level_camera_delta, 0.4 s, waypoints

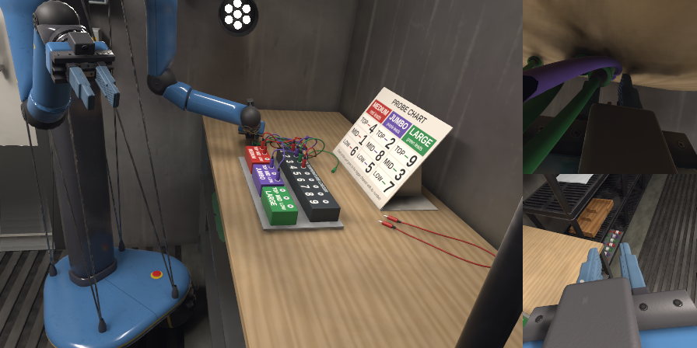R -233 193 611, 58 37 -73, -78 0 -63, 27. L 21 563 1480, 8 57 82, -100 0 10, 26. Base. Camera 581, 4 44 89, 100 -10 0

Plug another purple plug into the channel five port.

R500500500 L500500500500500500474 B500500500
